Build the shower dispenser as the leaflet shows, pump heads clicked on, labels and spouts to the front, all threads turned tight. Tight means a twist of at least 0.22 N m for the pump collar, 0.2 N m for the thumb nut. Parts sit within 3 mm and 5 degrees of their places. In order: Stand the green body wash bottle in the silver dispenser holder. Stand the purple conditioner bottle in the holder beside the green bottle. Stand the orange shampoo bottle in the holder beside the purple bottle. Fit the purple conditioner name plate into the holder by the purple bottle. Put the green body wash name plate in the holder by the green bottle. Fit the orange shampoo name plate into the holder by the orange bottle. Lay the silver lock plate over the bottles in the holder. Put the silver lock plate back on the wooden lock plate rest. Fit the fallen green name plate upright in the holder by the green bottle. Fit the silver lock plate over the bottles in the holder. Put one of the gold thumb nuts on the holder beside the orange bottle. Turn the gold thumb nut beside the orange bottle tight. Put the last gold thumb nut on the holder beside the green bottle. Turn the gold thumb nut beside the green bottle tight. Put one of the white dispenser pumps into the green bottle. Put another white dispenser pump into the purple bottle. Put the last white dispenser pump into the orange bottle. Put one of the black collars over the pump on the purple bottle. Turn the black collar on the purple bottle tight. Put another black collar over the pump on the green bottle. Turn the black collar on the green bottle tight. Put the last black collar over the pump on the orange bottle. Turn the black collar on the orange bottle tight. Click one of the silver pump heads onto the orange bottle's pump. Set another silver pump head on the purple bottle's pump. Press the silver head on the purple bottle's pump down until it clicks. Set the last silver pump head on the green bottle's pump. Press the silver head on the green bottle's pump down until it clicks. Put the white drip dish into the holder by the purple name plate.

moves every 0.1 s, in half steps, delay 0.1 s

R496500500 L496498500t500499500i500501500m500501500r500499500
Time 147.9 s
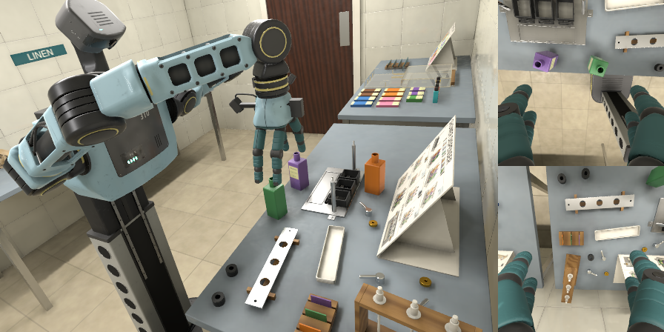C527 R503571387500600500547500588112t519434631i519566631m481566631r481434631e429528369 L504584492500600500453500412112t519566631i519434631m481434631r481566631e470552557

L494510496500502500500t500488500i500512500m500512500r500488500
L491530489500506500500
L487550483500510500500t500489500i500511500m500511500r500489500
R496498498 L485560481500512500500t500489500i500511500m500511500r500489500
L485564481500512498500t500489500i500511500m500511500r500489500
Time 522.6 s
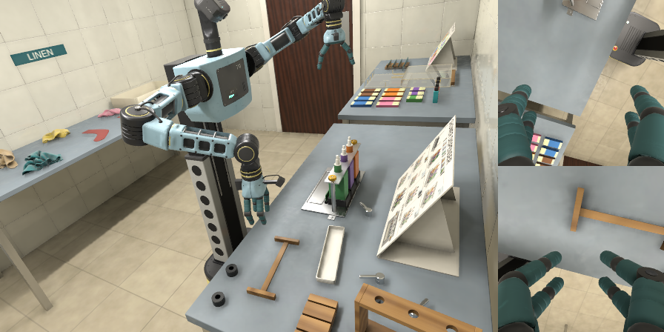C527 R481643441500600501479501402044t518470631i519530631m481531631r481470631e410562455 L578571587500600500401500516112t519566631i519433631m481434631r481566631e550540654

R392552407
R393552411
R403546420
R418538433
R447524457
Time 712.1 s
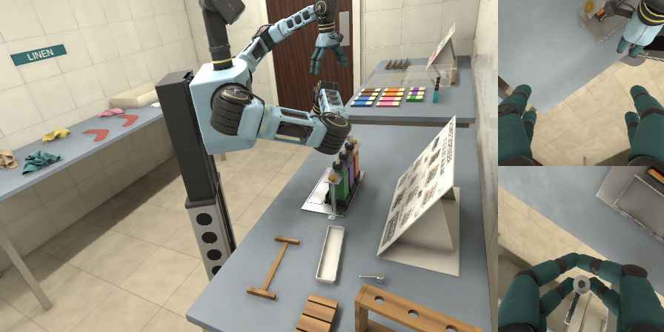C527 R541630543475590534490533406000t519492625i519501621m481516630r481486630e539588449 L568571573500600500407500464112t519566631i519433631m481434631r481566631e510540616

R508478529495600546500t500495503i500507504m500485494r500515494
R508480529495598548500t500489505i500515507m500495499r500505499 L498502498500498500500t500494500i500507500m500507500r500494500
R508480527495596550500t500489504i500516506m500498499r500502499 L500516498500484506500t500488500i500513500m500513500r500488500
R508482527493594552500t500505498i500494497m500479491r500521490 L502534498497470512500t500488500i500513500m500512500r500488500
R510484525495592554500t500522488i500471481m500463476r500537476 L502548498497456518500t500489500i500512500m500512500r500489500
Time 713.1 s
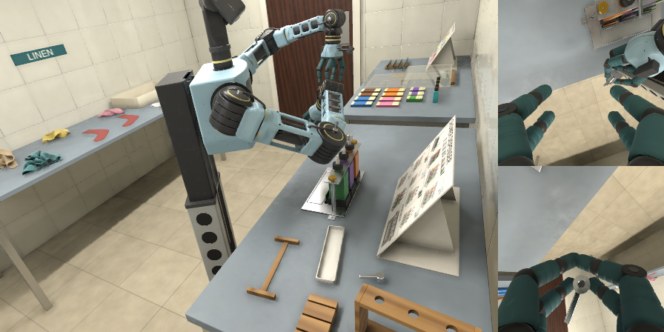C527 R546623555477576560403477491000t519492625i519501621m481515630r481486630e536595450 L569584572486599492430484431065t519540631i519459631m481460631r481542631e512544615

R513492521496576562500t500495503i500507504m500485494r500515494 L502560500487444515500t500488500i500512500m500512500r500489500
R513494519498572560500t500489505i500516507m500495499r500505499 L502560500487444515500t500488500i500512500m500512500r500488500
R511504515499562552500t500489504i500516506m500498499r500502499 L502558500485446513500t500488500i500512500m500512500r500488500
R507518510499548542500t500505497i500494497m500479490r500521490 L502554500485452511500t500494500i500505500m500505500r500488500
R504544504500530526500t500523487i500471481m500463476r500537475 L500538498490466507500t500495500i500505500m500506500r500494500
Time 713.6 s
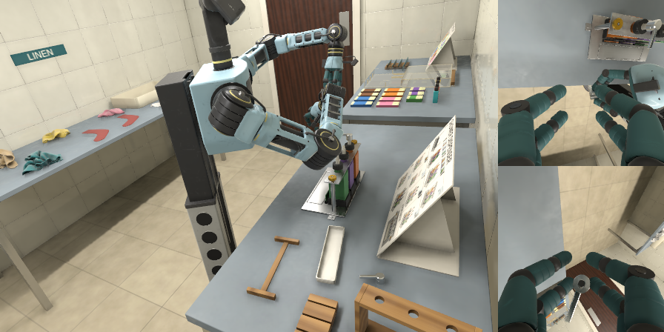C527 R549622559479569570427442536018t519481630i519515628m481517631r481484631e532600451 L570597573481595476463471412029t519522632i519477631m481477631r481525632e511549617

R502560502t499529482i500462471m500456466r500544465 L498522498t500497499m500503499r500497499
R498552498t500518489i500475480r500543466 L495522492t500494498i500508498m500508498r500494498e498502502
R496532498t500512493i500483488m500462474r500538474 L491534485t500499500i500502500m500501500r500498500e500500500
Rt500506497i500491494m500469482r500531481 L487552479t500501500
R498504498500500500500t500500501i500499500m500477489r500523489 L485566477500500500500t500502501m500498501
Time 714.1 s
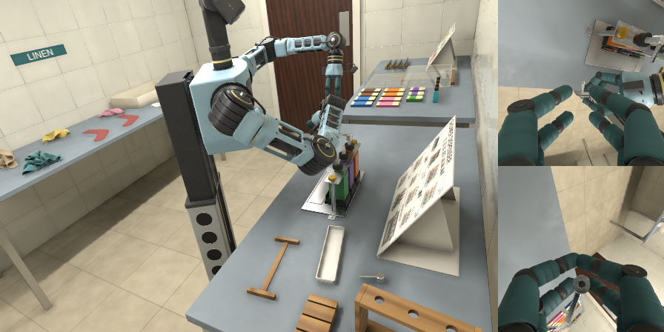C527 R549631560480567572436436543000t519492625i519502621m481515630r481486630e529604451 L570604571481594471474467409019t519517631i519482631m481482630r481518631e510551618

Rt500495503i500507504m500485495r500515494 L485566479
R498498498t500489505i500515507m500495499r500505499 L485558481
Rt500489504i500516506m500498499r500503499 L489538485
Rt500505498i500494497m500479491r500521491
Rt500523488i500471481m500462476r500537476
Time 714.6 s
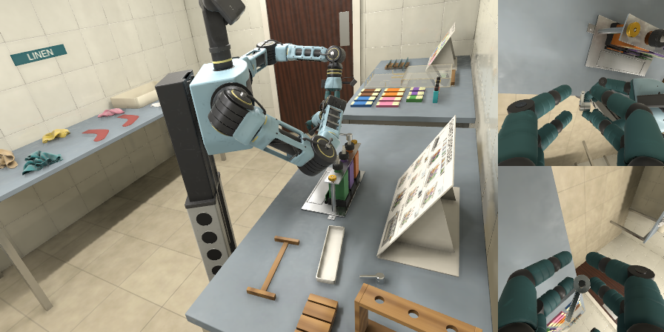C527 R549631560480567572436436543018t519481630i519515628m481517631r481485631e529605451 L568615568481594471474467409022t519519631i519481631m481481631r481519631e510554618

Rt500529482i500462471m500455466r500544465
Rt500518488i500475480m500456466
Rt500512493i500483488m500462474r500538473
Rt500506497i500491495m500469482r500531481
Rt500501500i500499500m500477488r500523488
Rt500495503i500507504m500485494r500515494 L496498496
Rt500489504i500516506m500495498r500505498
Rt500489504i500516506m500498499r500502499
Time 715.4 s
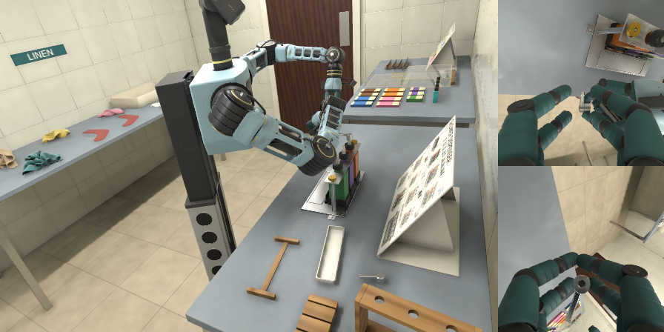C527 R549631560480567572436436543000t519490627i519503623m481516630r481485630e529605451 L567616568481594471474467409022t519519631i519481631m481481631r481519631e510555618

Rt500505498i500494497m500479491r500521490
Rt500522488i500471482m500463477r500537476 L498498498
Rt499529482i500463471m500456466r500544465
Rt500518488i500475480
Rt500512493i500484489m500462474r500537474
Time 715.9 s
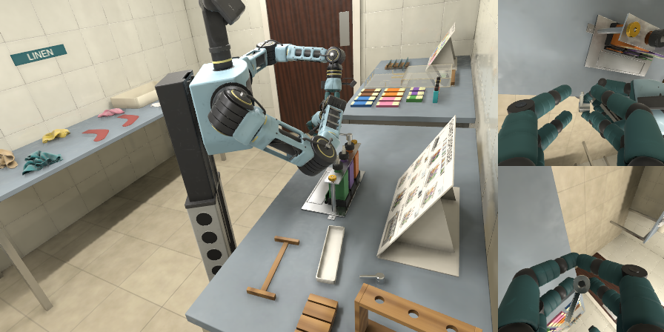C527 R549631560480567572436436543000t519493625i519501621m481515630r481486630e529605451 L567616567481594471474467409022t519519631i519481631m481481631r481519631e510555618

Rt500506497i500492496m500469483r500530482
Rt500500501i500500501m500478490r500523489
Rt500494503i500508504m500486494r500514494
Rt500489505i500516507m500496499r500504499
Rt500489504i500516506m500498499r500502499
Rt500503499i500497499m500483493r500517493
Rt500521489i500473484m500465480r500534479
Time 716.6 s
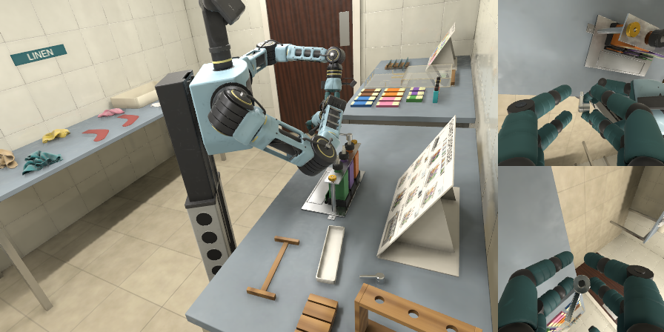C527 R549631560480567572436436543016t519482630i519514627m481517631r481484631e529605451 L567616567481594471474467409022t519519631i519481631m481481631r481519631e510555618

Rt500530481i500461470m500456466r500544465
Rt500521487i500471478
Rt500514492i500481487m500461472r500539472
Rt500508496i500489493m500467480r500533480
Rt500502499i500496498m500475487r500525487
Rt500496502i500505503m500484493r500517493
Rt500491504i500513506m500493498r500507498
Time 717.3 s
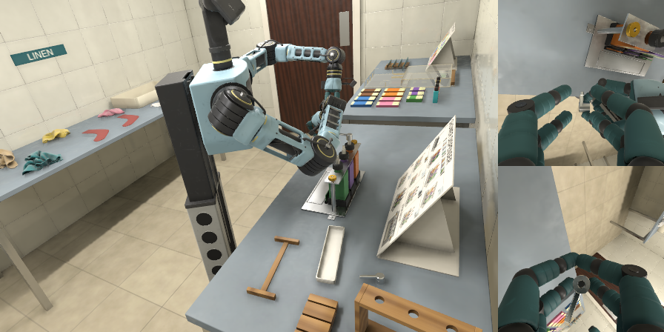C527 R549631560480567572436436543000t519491626i519502622m481516630r481485630e529605451 L567616567481594471474467409022t519519631i519481631m481481631r481519631e510555618

Rt500489504i500516506m500498499r500503499
Rt500502500i500499500m500483493r500517493
Rt500519490i500476485m500466480r500534479
Rt500529482i500463471m500456466r500544465
Rt500520487i500472478
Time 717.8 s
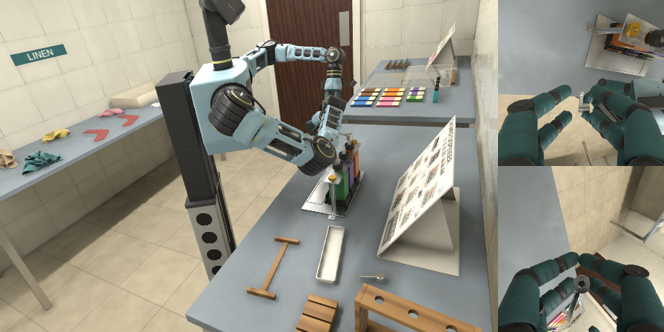C527 R549631560480567572436436543000t519492625i519503622m481516630r481486630e529605451 L567616567481594471474467409022t519519631i519481631m481481631r481519631e510555618

Rt499513492i500481487m500461473r500539472
Rt499508496i500489494m500467481r500533480
Rt500502500i500496499m500475488r500525487
Rt500496502i500504502m500484493r500516492
Rt500490504i500513506m500493498r500507498
Rt500489504i500516506m500498499r500502499
Rt500502499i500499500m500483493r500517493
Rt500519490i500475485m500466480r500534479
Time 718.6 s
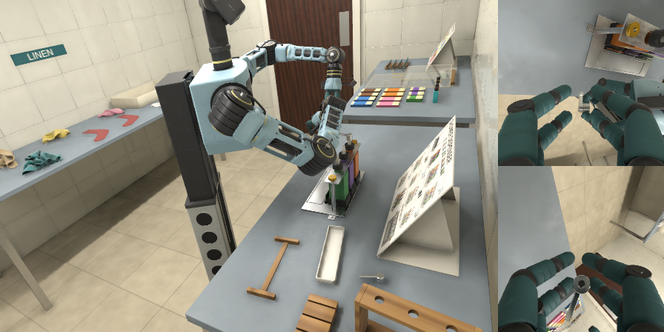C527 R549631560480567572436436543012t519483629i519512627m481517631r481484631e529605451 L567616567481594471474467409022t519519631i519481631m481481631r481519631e510555618

Rt500529482i500462471m500456466r500544465
Rt500520487i500472477
Rt500514492i500481486m500461473r500539472
Rt500508496i500489493m500467481r500533480
Rt500502499i500496498m500475487r500525487
Rt500496502i500505502m500484493r500516493
Rt500490505i500513506m500493498r500507498
Rt500489505i500516507m500498500r500502500
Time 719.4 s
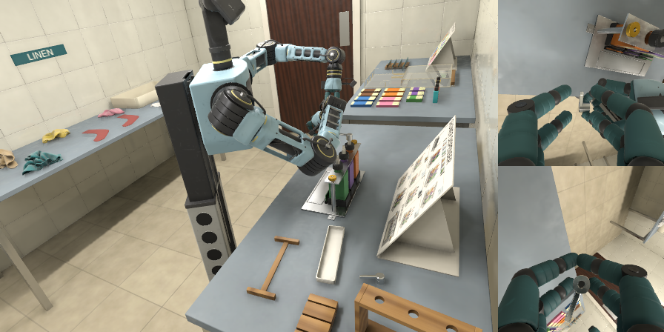C527 R549631560480567572436436543000t519490626i519503623m481516630r481485630e529605451 L567616567481594471474467409022t519519631i519481631m481481631r481519631e510555618

Rt500502500i500499500m500483494r500517493
Rt500519490i500475485m500466480r500534479
Rt500529481i500462470m500456465r500544464
Rt500521486i500471477m500456466r500543465
Rt500515491i500480485m500460471r500540471 L499510492500502502500
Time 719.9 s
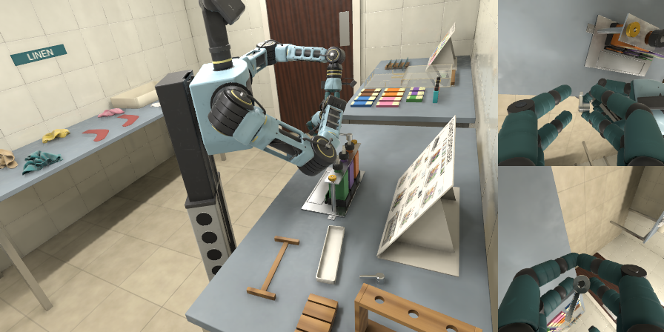C527 R549631560480567572436436543000t519492625i519502622m481515630r481486630e529605451 L567616567481594471474467409022t519519631i519481631m481481631r481519631e510555618

Rt500509495i500488492m500467479r500533479 L499526486500504504500
Rt500503499i500496498m500474487r500526487 L497542480502504504500
Rt500497501i500504502m500483492r500517492 L493550480502504504500
Rt500491504i500512505m500492497r500508497 L491546481
Rt500488505i500516507m500498499r500503499 L489540485
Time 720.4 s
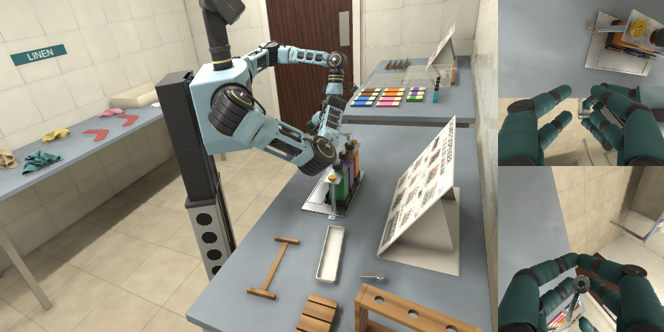C527 R549631560480567572436436543000t519491626i519503623m481516630r481485630e529605451 L567621565479593472473467410022t519519631i519481631m481481631r481519631e513556617

Rt500500501i500501501m500485494r500515494 L491528489
Rt500518491i500478487m500467481r500533481
Rt500530482i500462471m500455466r500544465
Rt500522486i500470477 L498500496
Rt500515491i500480485m500460472r500540471
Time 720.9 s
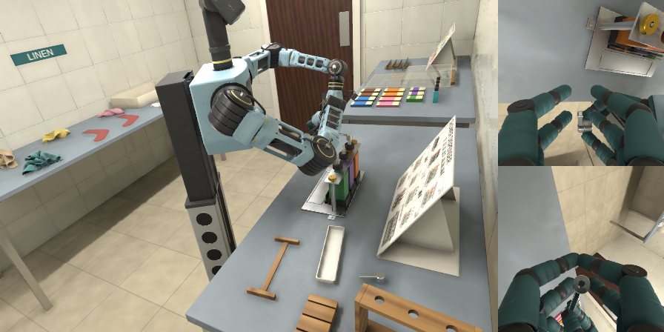C527 R549631560480567572436436543000t519493625i519502622m481515630r481486630e529605451 L566627563478593472473466410022t519519631i519481631m481481631r481519631e514558616

Rt500509495i500488492m500467480r500533479
Rt500503499i500495498m500474487r500526486
Rt500497501i500504502m500483492r500517492
Rt500491504i500512505m500492497r500508497
Rt500489504i500517506m500498499r500502499
Rt500501500i500499500m500483493r500517493
Rt500519490i500476485m500466480r500534479
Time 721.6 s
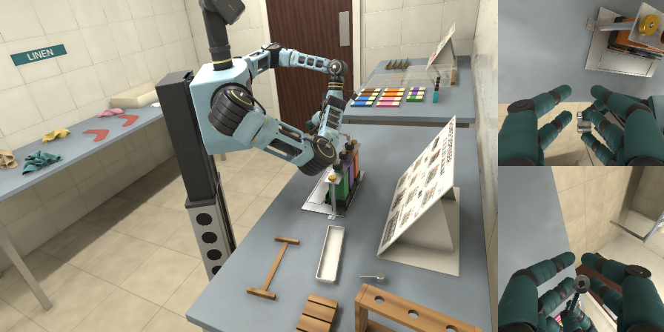C527 R549631560480567572436436543011t519484629i519511626m481517630r481484630e529605451 L566627563478593472473466410022t519519631i519481631m481481631r481519631e514558616

Rt500529482i500463471m500456466r500544465
Rt500520487i500472478
Rt500513493i500482488m500462474r500538474
Rt500507497i500490495m500469482r500531482
Rt500501500i500498500m500477489r500523489
Rt500495502i500506503m500485494r500515494
Rt500489504i500515506m500495499r500505498
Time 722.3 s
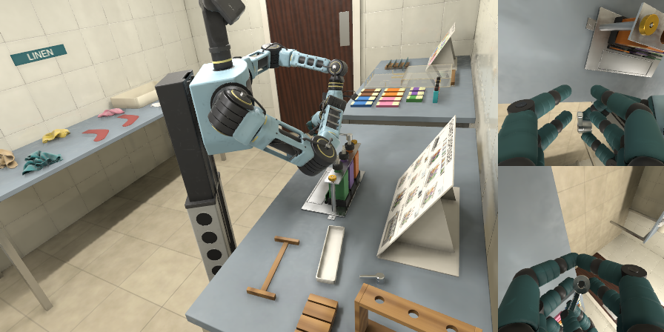C527 R549631560480567572436436543000t519491626i519502622m481516630r481485630e529605451 L566627563478593472473467410022t519519631i519481631m481481631r481519631e514558616

Rt500489504i500516506m500498499r500503499
Rt500504499i500496498m500481492r500519492
Rt500521489i500472483m500464478r500536478
Rt500529482i500462471m500456466r500544465
Rt500520487i500473478
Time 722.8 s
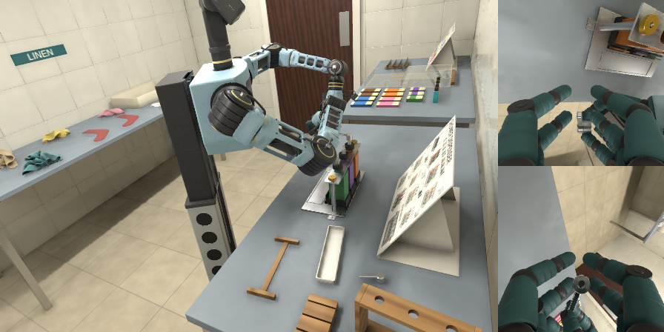C527 R549631560480567572436436543000t519491626i519504623m481516630r481485630e529605451 L566627563478593472473466410022t519519631i519481631m481481631r481519631e514558616

Rt500513492i500482487m500461473r500539472
Rt500507496i500490493m500468481r500532480
Rt500502500i500498499m500476488r500524488
Rt500496502i500506503m500485493r500516493
Rt500490504i500514506m500494498r500506498
Rt500489504i500516506m500498499r500502499
Rt500503499i500497499m500481492r500518492 L498500500
Rt500521490i500473484m500464479r500536478 Lt500495500i500505500m500505500r500494500
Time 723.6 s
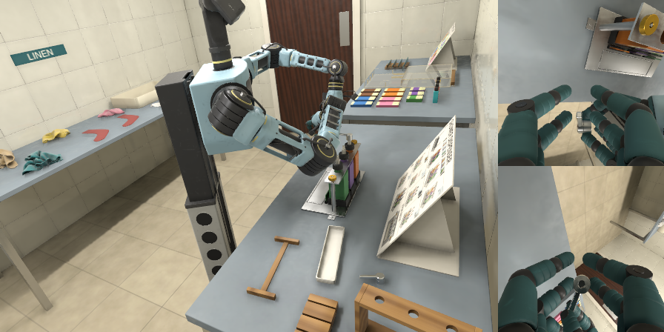C527 R549631560480567572436436543013t519483629i519512627m481517630r481484631e529605451 L566627563478593472473466410022t519519631i519481631m481481631r481519631e514558616

Rt500529482i500462471m500456466r500544465
Rt500519487i500473478 Lt500494500i500505500m500505500r500494500
Rt500513492i500482487m500461474r500539473 Lt500494500i500505500m500505500r500494500
Rt500507496i500490494m500468481r500532480 Lt500494500i500505500m500505500r500494500
Rt500502499i500498499m500476488r500524487 Lt500494500i500505500m500505500r500494500
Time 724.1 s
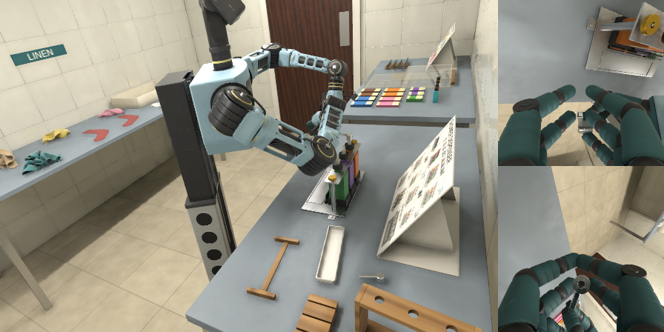C527 R549631560480567572436436543000t519492625i519501621m481515630r481486630e529605451 L566627563478593472473466410009t519512631i519487631m481486631r481512631e514558616

Rt500496502i500506503m500485494r500516493 Lt500494500i500505500m500505500r500494500
Rt500490504i500514506m500494498r500506498 Li500505500m500500499r500499500
Rt500489505i500516507m500498500r500503500 Lt500499500i500503500m500503499r500497499
Rt500503499i500497499m500481492r500519492 Lt500492496i500512494m500514494r500485493
Rt500521489i500473483m500464478r500536477 Lt500495498i500506497m500510497r500490496
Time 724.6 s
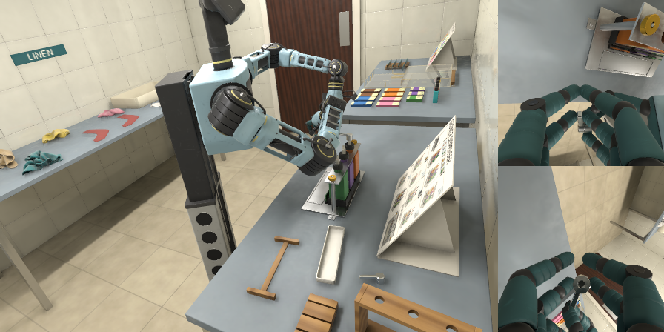C527 R549631560480567572436436543013t519483629i519512627m481517631r481484631e529605451 L566627563478593472473466410000t519506632i519492632m481488632r481509632e514558616

Rt500529482i500462471m500456466r500544465 Lt500497498i500504498m500507498r500493497
Rt500519487i500473478
Rt500513492i500482487m500461473r500539472 Lt500498498i500504498m500507497
Rt500507496i500490493m500468481r500532480 Lt500498499i500503498
Rt500501500i500497499m500476488r500524487
